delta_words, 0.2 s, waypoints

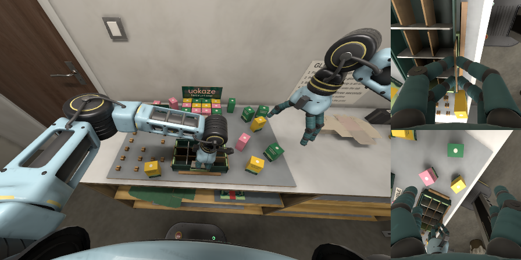R 310 320 287, 0 100 0, 45 0 -89, 112, tips 19 -66 131, 19 66 131, -19 66 131, -19 -66 131. L 25 493 242, -13 99 7, -6 6 -100, 0, tips 18 6 130, 19 -8 130, -19 -5 131, -19 8 131. Base. Head 3 50. Camera 612, 0 77 64, 100 0 0

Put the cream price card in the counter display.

R left 1 tipaway 0 L down 11 tipaway 0t500489494i500516491m500519490r500481490 B500500500
